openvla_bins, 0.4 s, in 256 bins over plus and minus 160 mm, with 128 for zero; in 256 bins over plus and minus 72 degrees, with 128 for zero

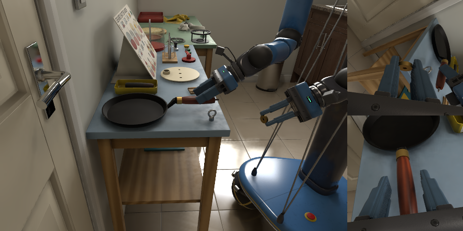R 85 -68 805, -82 51 25, -7 -52 85, 48. L 258 6 661, -89 42 19, -39 -90 18, 22. Base. Camera 418, 1 -86 -52

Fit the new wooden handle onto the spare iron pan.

145 78 144 125 134 131 238 128 128 129 128 128 128 1 128 128 128
